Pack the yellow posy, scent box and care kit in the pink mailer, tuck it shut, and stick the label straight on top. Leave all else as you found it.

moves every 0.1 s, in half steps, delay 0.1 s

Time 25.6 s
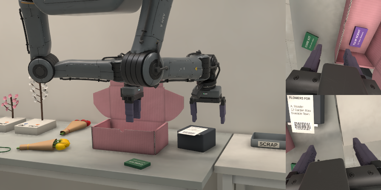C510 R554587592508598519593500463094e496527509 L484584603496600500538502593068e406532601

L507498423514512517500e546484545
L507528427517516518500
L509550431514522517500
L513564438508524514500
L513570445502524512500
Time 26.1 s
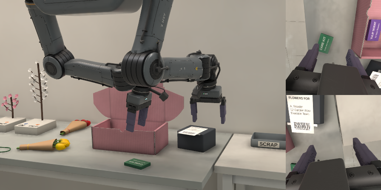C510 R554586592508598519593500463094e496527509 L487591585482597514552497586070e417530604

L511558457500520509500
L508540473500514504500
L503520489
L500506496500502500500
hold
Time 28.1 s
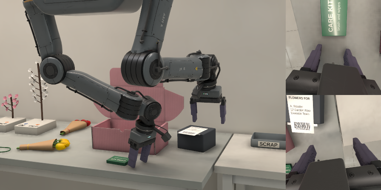C510 R554586592508598519593500463094e496527509 L487620578479596517562500578057e421532576

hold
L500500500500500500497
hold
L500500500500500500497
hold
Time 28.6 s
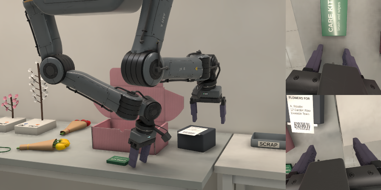C510 R554586592508598519593500463094e496527509 L487620578479596517562500578048e421532576

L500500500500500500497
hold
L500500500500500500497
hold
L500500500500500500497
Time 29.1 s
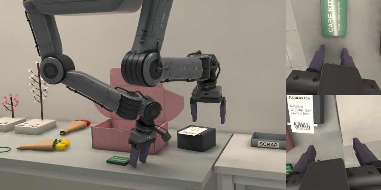C510 R554586592508598519593500463094e496527509 L487620578479596517562500578042e421532576

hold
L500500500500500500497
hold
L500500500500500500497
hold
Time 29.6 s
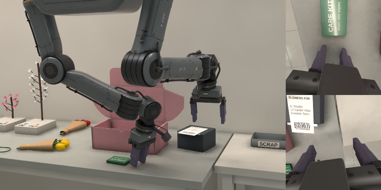C510 R554586592508598519593500463094e496527509 L487620578479596517562500578033e421532576

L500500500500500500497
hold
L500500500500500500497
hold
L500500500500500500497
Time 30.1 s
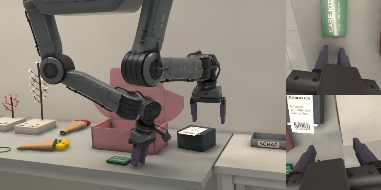C510 R554586592508598519593500463094e496527509 L487620578479596517562500578027e421532576

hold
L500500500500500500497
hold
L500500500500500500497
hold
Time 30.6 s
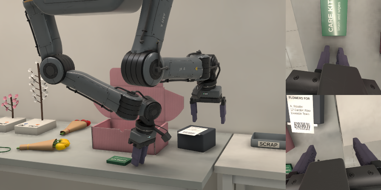C510 R554586592508598519593500463094e496527509 L487620578479596517562500578018e421532576

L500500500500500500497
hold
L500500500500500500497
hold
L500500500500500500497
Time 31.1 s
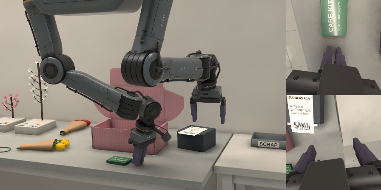C510 R554586592508598519593500463094e496527509 L487620578479596517562500578012e421532576

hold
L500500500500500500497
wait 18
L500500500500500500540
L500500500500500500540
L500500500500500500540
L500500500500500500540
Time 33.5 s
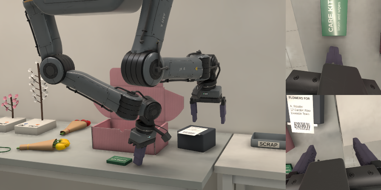C510 R554586592508598519593500463094e496527509 L487620578479596517562500578000e421532576

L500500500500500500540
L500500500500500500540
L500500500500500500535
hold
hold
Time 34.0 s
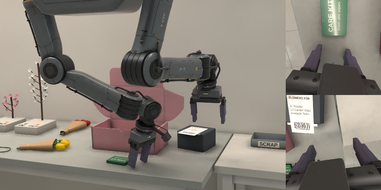C510 R554586592508598519593500463094e496527509 L487620578479596517562500578070e421532576

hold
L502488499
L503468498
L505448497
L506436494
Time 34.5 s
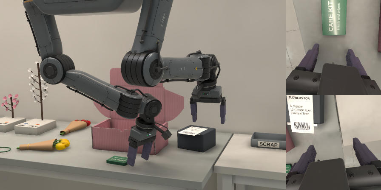C510 R554586592508598519593500463094e496527509 L488617578479596517562500578070e421532578

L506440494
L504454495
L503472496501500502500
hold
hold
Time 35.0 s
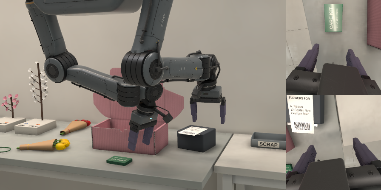C510 R554586592508598519593500463094e496527509 L489603577479596517563500578070e422532589

hold
L485486511497494504500
L466472521495486507500
L455470530499486510500
L452480529503488510500
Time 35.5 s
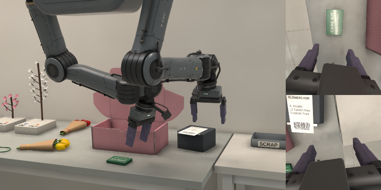C510 R554586592508598519593500463094e496527509 L485600579475596514559503581070e421531594

L457500526505490504500
L461520524504490495500
L466528517501488490500
L475526512500490491500
L489516509499494494500
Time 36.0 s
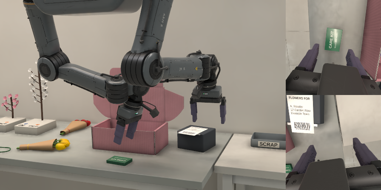C510 R554587592508598519593500463094e496527509 L474601586474595514549501587070e411532600

hold
hold
hold
hold
L498524501
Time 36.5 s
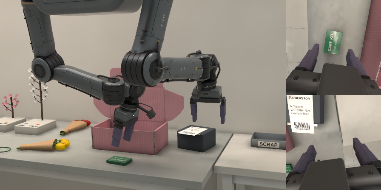C510 R554586592508598519593500463094e496527509 L472603587476596513547500588070e408532598

L495550503
L491560500
L490558503502500499497
L493550504502500499496
L495538503
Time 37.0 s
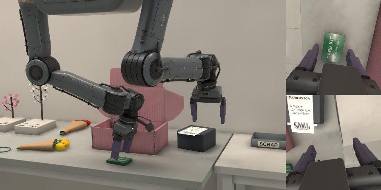C510 R554586592508598519593500463094e496527509 L471617588476596513547500588070e407534584

L498520501
L500506500500500500497
hold
L500500500500500500497
hold
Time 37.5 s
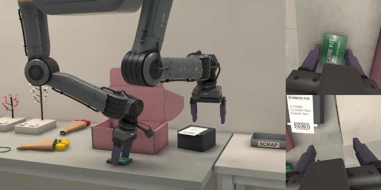C510 R554586592508598519593500463094e496527509 L470621588476596513547500588060e407534579

L500500500500500500497
hold
L500498500500500500497
hold
L500500500500500500497
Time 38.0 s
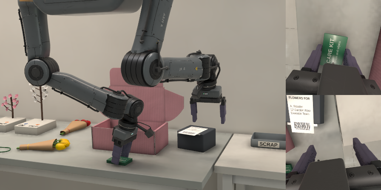C510 R554586592508598519593500463094e496527509 L470620588476596513547500588055e407534579

hold
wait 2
L503470501
L506438503
L504424523500498500500
L498422545
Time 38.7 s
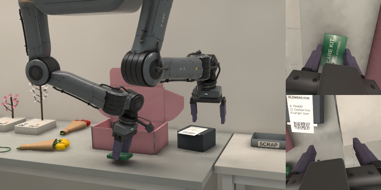C510 R554587592508598519593500463094e496527509 L471614588476596513547500588054e407534586

L492426564498496501500
L492432576
L493440586
L494450595500498500500
L494466600499496498500
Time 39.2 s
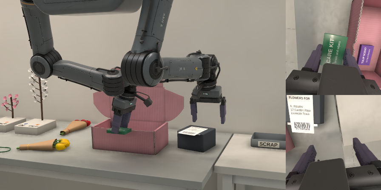C510 R554586592508598519593500463094e496527509 L470594606476596512545500589054e403529610

L495480601500496500500
L495494601501494502500
L496502599503492501500
L496508580503492501500
L498508558501494502500
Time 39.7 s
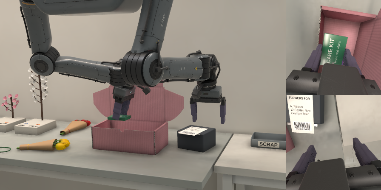C510 R554586592508598519593500463094e496527509 L468590636475596510539500592054e403528613

L500504530
L500502509502498499500
hold
hold
hold
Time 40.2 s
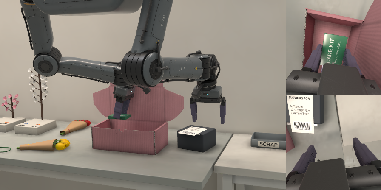C510 R554587592508598519593500463094e496527509 L468591641475596510537500593054e404528612

hold
L500528500
L503560501
L503576496
L500580500
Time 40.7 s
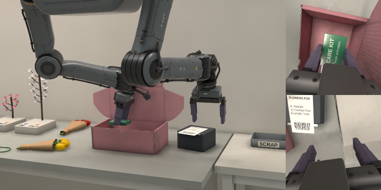C510 R554586592508598519593500463094e496527509 L468601642475596510537500593054e410531602

L498580501
L499574498
L501558497
L502538499500500500514
L500518500
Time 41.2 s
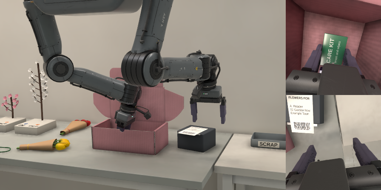C510 R554586592508598519593500463094e496527509 L468619641474596510537501593054e420532590

hold
hold
hold
hold
hold
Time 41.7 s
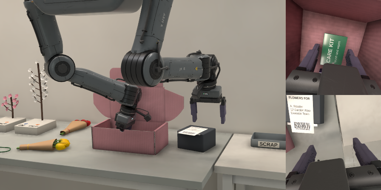C510 R554586592508598519593500463094e496527509 L468619641475596510537500593068e420532590

hold
L501470502
L501436502
L500414504
L498408501500500500524
L487418501503498501500e439482584
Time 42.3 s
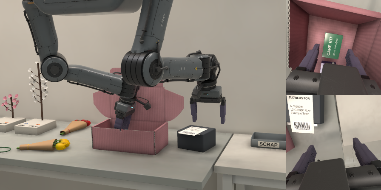C510 R554586592508598519593500463094e496527509 L468605642475596510537500593068e414532596

L471438502503496501500e438480569
L443464504503492501500e427486538
L420482508505488502500e416490513
L404490508509486500500e410486502
L399494508511484499500e409484493
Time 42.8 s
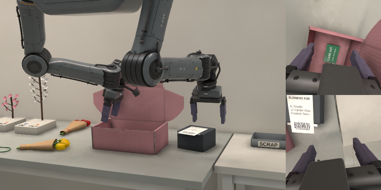C510 R554586592507598519593500463094e496527509 L451592643474596514529494595092e389527611

L399500499512482498500e409486473
L403506490513480495500e415488454
L418518472511476491500e433496425
L434530456510476490500e453506391
L439536452502478492500e477508364
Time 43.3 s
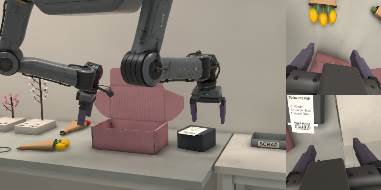C510 R553586592507598519593500463094e496527509 L428595640477595519510483598092e371525600

L432534460493482495500e503508354
L416528476488486500500
L401520491486488503500
L396512503485490506500
L400508505485492506500
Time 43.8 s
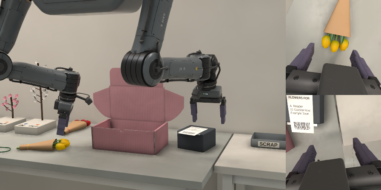C510 R554586592508598519593500463094e496527509 L403602632475597505494494600092e373526561

L421504505489494504500
L445504503493494504500
L472502504
L493500504498500501500
hold
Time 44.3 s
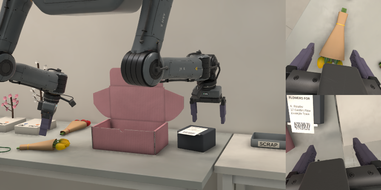C510 R554586592508598519593500463094e496527509 L390603633473596498490500600092e376526558

hold
L500500500
hold
L496512505500504500500
L490534510500512500500
L489550509500512500500
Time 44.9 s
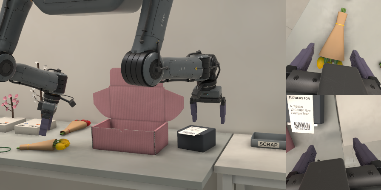C510 R554587592508598519593500463094e496527509 L389604634473596498492500600092e377526558

L490556503
L491554500501502502497
L494548501
L496534500
L498514501502500499497
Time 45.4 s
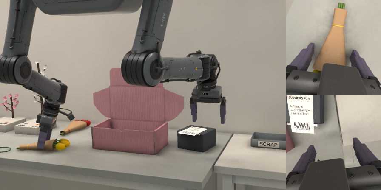C510 R554586592508598519593500463094e496527509 L387619635472596499498500600090e391530557

hold
L499500498500500500497
hold
L500500500500500500497
hold
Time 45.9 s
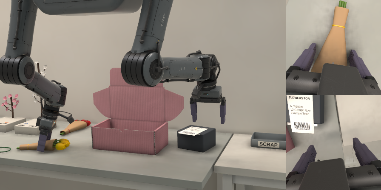C510 R554586592508598519593500463094e496527509 L386620635473596499498500600081e393530557

L500498500500500500497
hold
L500500500500500500497
hold
L500500500500500500497
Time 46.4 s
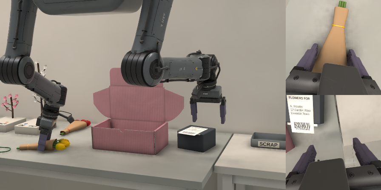C510 R554586592508598519593500463094e496527509 L386620635473596499498500600075e393530557

hold
L500500500500500500497
hold
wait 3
L505470502
L514438501500502500500
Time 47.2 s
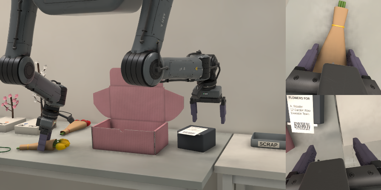C510 R554586592508598519593500463094e496527509 L387618635473596499498500600072e391530556

L534426499500506496500
L556428494498508492500
L578434493497510490500
L587442495500512491500
L594450496501514493500e441490563
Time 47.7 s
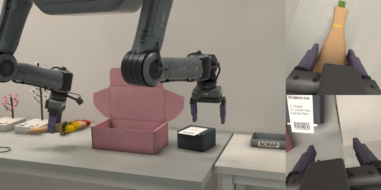C510 R554587592508598519593500463094e496527509 L404599634479598501506500600072e374526562

L598458495500514496500e456494577
L600468499499514498500e479500590
L602476502500514500500e503508592
L602482502500514500500e525512587
L603486504501514502500e544514579
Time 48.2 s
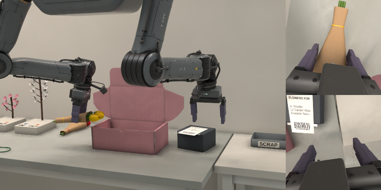C510 R554587592508598519593500463094e496527509 L431590633480598504520500598072e369526586

L604490506501512502500e561514569
L607494507501512502500e575514557
L607498507502512503500e585514546
L604502506502510503500
L602504507500510504500
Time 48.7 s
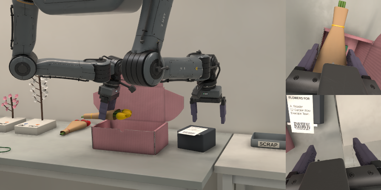C510 R554586592508598519593500463094e496527509 L457589634477597508530499595072e385529600

L598504507500510504500
L581504505499508503500
L557504503501506502500
L528502501
hold
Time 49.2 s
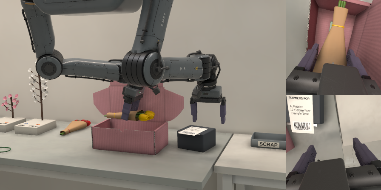C510 R554586592508598519593500463094e496527509 L478591636474596511537500593072e408530605

hold
L498500501
hold
L500514500
L500538500
